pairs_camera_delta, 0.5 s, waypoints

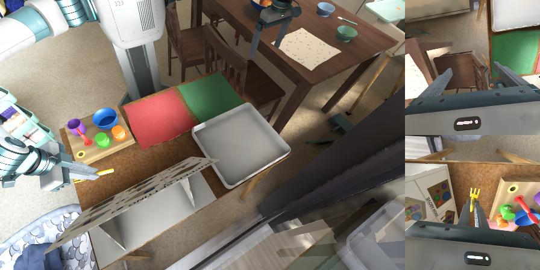R -368 130 686, 29 33 90, -41 -81 42, 13. L 268 -370 873, -5 52 85, -86 41 -30, 128. Base. Camera 750, 5 -52 -85

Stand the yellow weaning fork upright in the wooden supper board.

R: position x=-37 y=-49 z=+6 rotation rx=-10.8 ry=-26.9 rz=+23.7 grip=-13 | L: position x=+0 y=+0 z=+0 rotation rx=-0.1 ry=+0.0 rz=+0.0
